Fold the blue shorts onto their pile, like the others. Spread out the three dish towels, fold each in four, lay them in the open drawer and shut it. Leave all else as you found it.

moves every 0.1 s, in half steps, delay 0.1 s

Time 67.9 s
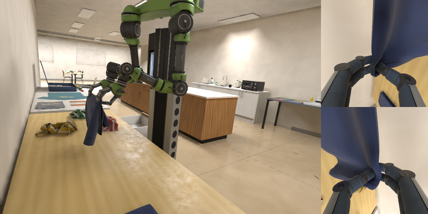C512 R391546534430556456453417470000t500495640i512509645m488509645e452517633 L420546489429556456547583530000t500506641i512491645m488491645e530524533

hold
hold
hold
B501502501
B504508505
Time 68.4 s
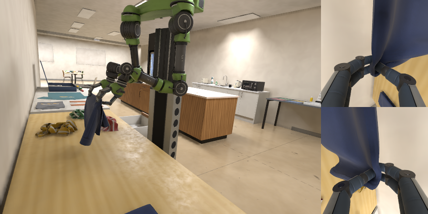C512 R391546534430556456453417470000t500495640i512509645m488509645e452517633 L420546489429556456547583530000t500506641i512491645m488491645e530524532

B509516511
B513525518
B517533523
B520540528
B524546533
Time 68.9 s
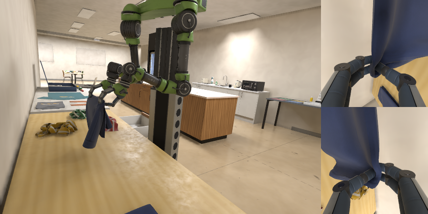C512 R397547521432556452454417469000t500495640i512509645m488509645e453517621 L428546477432556453546583531000t500506641i512491645m488491645e537524525

B526552537
B528557540
B530561542
B531564545
B532566546
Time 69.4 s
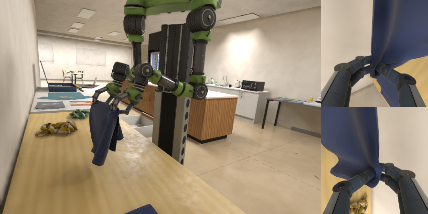C512 R420547480439556444459417462000t500495640i512509645m488509645e462517588 L456546441438556444541583537000t500506641i512491645m488491645e557524503

B532566547
B532566546
B531564545
B530561543
B529557540
